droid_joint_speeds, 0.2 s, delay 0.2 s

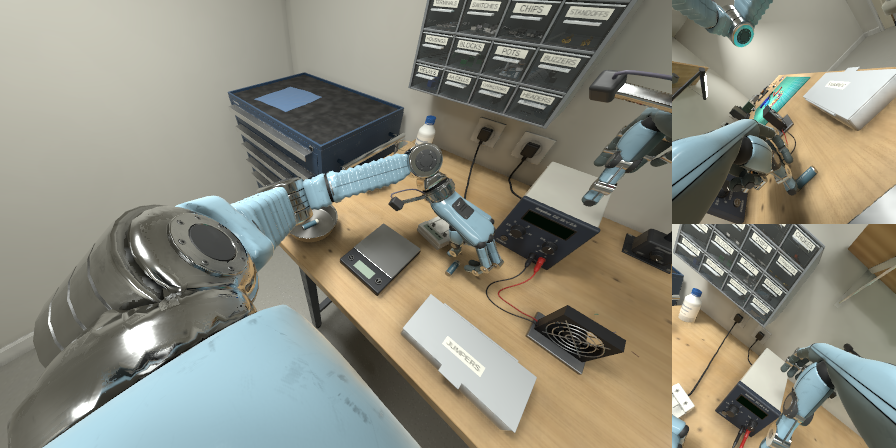R joints 84 40 -46 104 45 -99 66, 598 -16 274, 0 0 -100, 100 0 0, 108, tips 16 23 126, 25 155 127, 7 155 127, -11 156 122, -28 156 103. L joints 42 45 -28 93 95 -71 -60, 507 68 45, 12 -3 -99, 1 100 -3, 29, tips 17 -66 127, 26 -111 127, 6 -112 128, -9 -63 72, -20 -60 62. Torso joints 389. Camera 100 58 485, 45 49 -75, 73 -68 0

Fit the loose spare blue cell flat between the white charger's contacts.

[0.00, 0.00, 0.00, 0.00, 0.00, 0.00, 0.00, 0.00, 0.000, 0.000, 0.000, 0.000, 0.000, 0.000, 0.000, 0.000, 0.000, 0.000, 0.000, 0.000, 0.000, 0.000, 0.000, -0.05, -0.04, -0.02, -0.08, -0.02, 0.04, -0.10, 0.73, 0.000, 0.000, 0.000, 0.000, 0.000, 0.000, 0.000, 0.000, 0.000, 0.000, 0.000, 0.000, 0.000, 0.000, 0.000, 0.000]
